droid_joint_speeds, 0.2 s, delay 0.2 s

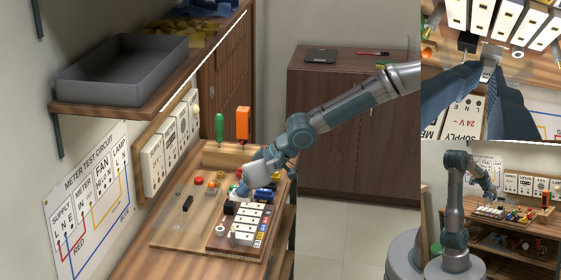R joints 11 4 119 -9 19 19, 576 -118 140, 60 -17 -78, 35 94 7, 13. Torso joints 26. Base. Camera 740 1211 984, -5 -89 -45, -100 8 -4

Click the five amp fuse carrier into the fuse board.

[-0.33, 0.11, 0.03, -0.75, -0.02, 0.99, 1.00, 0.000, 0.000, 0.000, 0.00]
